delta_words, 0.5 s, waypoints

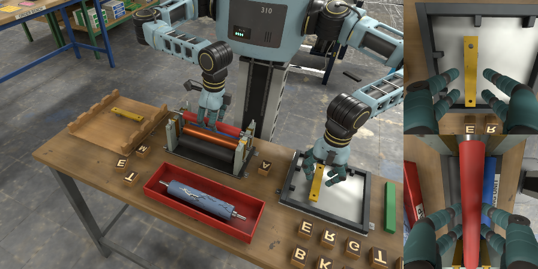R 24 530 631, -3 100 2, 44 0 90, 20, tips 19 -17 130, 19 19 131, -19 19 131, -19 -17 130. L 326 591 478, 0 100 0, 90 0 -44, 34, tips 19 25 131, 19 -25 131, -19 -25 131, -19 25 131. Base. Camera 1469, -1 67 74, 100 1 0

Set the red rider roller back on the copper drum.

R down 21 tipnear 1 tipright 2 close 15t500532481i500451457m500451459r500546465 L right 0t500500500i500499500m500500499r500500500 B500500500
